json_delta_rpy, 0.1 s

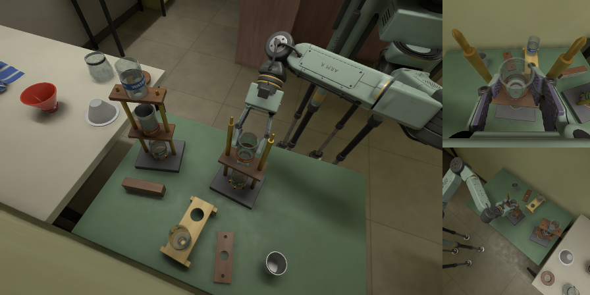R 620 -384 1010, 79 -7 -61, -9 -100 0, 52. Base. Camera 948 -372 1476, -53 -14 -84, -30 95 4

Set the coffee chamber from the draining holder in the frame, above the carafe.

{"arm": {"position": {"x": 0.1, "y": -0.1, "z": -5.0}, "grip": 0.35}}
